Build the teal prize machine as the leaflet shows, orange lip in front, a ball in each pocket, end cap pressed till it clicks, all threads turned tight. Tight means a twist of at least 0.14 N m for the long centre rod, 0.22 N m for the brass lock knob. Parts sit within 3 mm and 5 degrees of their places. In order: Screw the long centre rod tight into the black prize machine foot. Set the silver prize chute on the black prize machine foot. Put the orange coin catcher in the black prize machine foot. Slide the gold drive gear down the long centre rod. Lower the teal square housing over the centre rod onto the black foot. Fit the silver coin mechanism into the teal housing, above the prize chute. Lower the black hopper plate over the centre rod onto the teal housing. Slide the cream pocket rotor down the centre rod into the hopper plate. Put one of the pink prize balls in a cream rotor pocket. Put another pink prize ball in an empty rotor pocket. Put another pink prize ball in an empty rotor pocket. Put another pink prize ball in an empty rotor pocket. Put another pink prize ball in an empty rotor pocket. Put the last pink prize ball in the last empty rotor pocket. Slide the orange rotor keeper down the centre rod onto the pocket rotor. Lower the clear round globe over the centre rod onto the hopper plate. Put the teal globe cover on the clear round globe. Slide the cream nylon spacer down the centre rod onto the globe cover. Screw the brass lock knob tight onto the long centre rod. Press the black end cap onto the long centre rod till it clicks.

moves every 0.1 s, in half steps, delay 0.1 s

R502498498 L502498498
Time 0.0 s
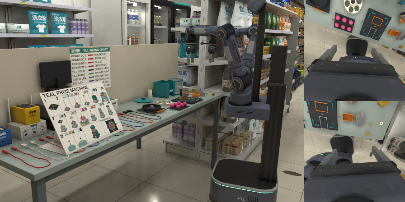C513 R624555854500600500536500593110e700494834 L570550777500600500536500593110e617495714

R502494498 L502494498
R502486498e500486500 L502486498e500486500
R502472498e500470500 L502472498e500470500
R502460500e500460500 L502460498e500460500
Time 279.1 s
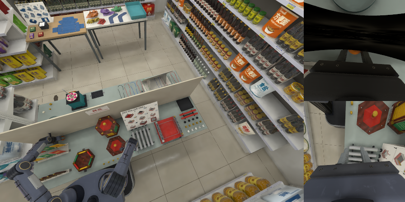C564 R460790263482598490450500587037e458678213 L255846290494598520594499533042e279736225

L500512497500500503500
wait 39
L499512496500500503525
hold
hold
hold
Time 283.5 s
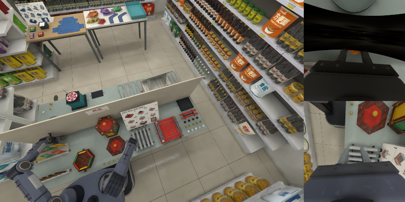C564 R460790263482598490450500587037e458678213 L255846290493598520594500533042e280736225

hold
hold
hold
hold
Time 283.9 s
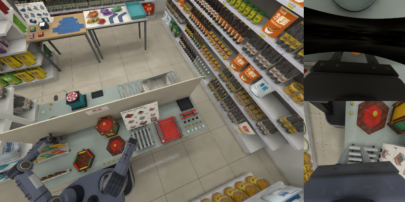C564 R459790263482598490450500587037e458678213 L255847290493598519594500533067e280736225

hold
hold
L502488499
L502468499
L500448500
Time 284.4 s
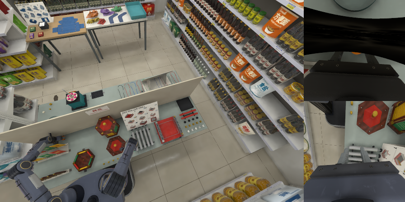C564 R459790263482598490450500587037e458678213 L255846290493598519594500533067e280734225

L502440499
L500440500
L499442498
L499440498
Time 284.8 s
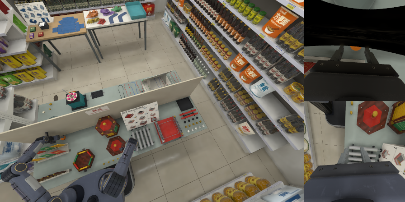C564 R459790263482598490450500587037e458678213 L255833290492598520594501533067e282725221

L502440499
L502450499
L500462497
L500480497
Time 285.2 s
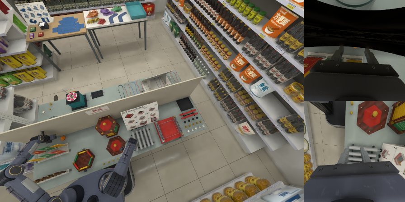C564 R459790263482598490450500587037e458678213 L255822290492598520594501533067e283718219

hold
L500498500
hold
hold
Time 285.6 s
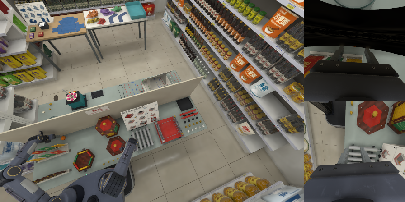C564 R459790263482598490450500587037e458678213 L255820290492598520594501533067e283718218

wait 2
L503488500
L507478502502498499500
L510482503
L508498501
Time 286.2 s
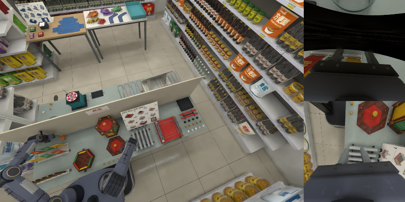C564 R459790263482598490450500587037e458678213 L256818291493598521594500534067e284716218

L503512500
L500518500
L500514497
hold
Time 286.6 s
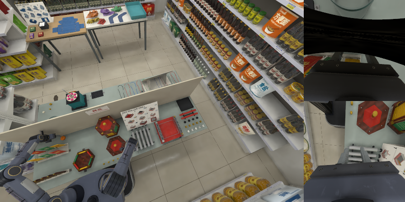C564 R459790263482598490450500587037e458678213 L257821291493598520594500534067e284718219

hold
hold
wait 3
L499522498
L499548498499502498500
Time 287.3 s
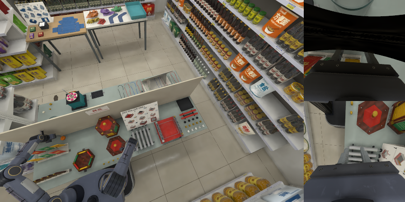C564 R460790262482598490450500587037e458678213 L257822291493598521594500534067e283719220

L500572497
L502580499
L500582497
L499572498
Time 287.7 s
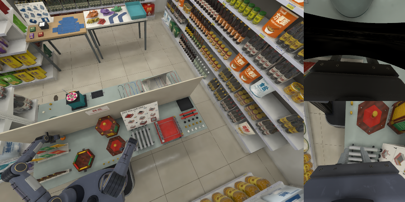C564 R459790263482598490450500587037e458678213 L257839291494598520594499533067e281730224

L500556497
L500534497
L500516497
hold
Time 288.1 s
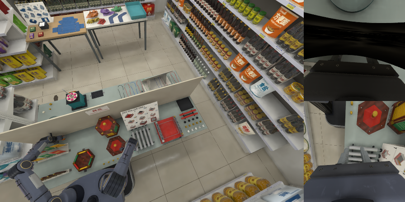C564 R460790262482598490450500587037e458678213 L257847291494598519594499533067e281736226

L500508500503500500460
L500508500504500502460
L502506499504500502460
L502506499
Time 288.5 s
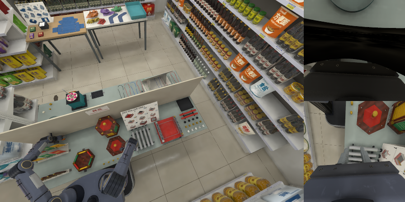C564 R460790263482598490450500587037e458678213 L256847291494598519594500533054e281736226

L500506500504500502460
L500508500504500502490
L500510497503500500490
L500510497501500502490
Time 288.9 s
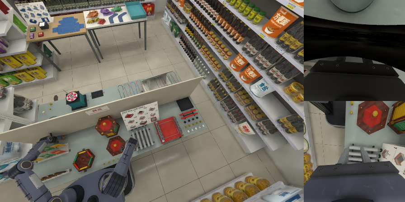C564 R460790262482598490450500587037e458678213 L256846291494598520594499533040e281736226

L502516493501502502490
L502518493498502501490
L502518493497500500490
L502518493496500501490
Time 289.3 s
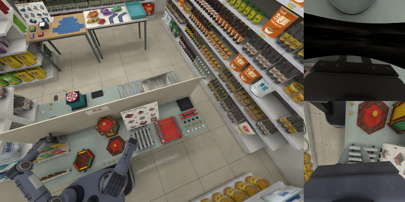C564 R460790262482598490450500587037e458678213 L256845292494597522594498533038e280736225

hold
hold
L502518493498500501528
hold
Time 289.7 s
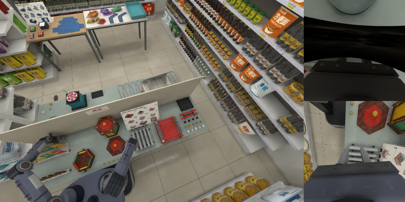C564 R460790262482598490450500587037e458678213 L256846292494597522594498533038e280736225

hold
hold
L502514496497500502500
hold
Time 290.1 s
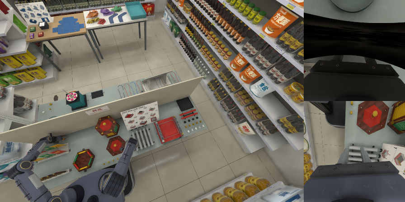C564 R459790263482598490450500587037e458678213 L256847291495598519594499533066e280737226

hold
hold
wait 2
L503488500
L503468500e499474488
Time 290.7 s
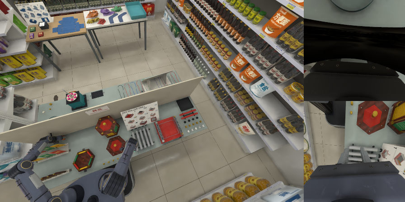C564 R459790263482598490450500587037e458678213 L256847291495598518595499532066e281736226

L500448500
L499440498
L500438500
L500440500
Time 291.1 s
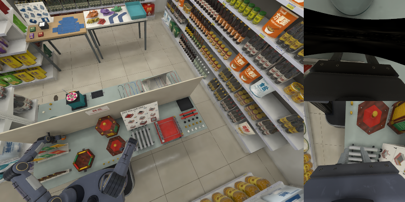C564 R459790263482598490450500587037e458678213 L256836291493598520594500533066e281727222

L500440500
L502442499
L500450497
L500462497
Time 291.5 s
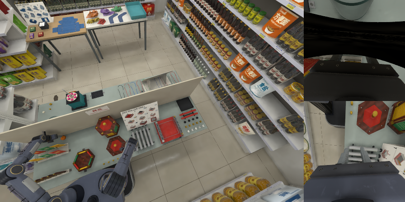C564 R459790263482598490450500587037e458678213 L257824291493598520595500533066e282720219

L499480498
hold
hold
hold
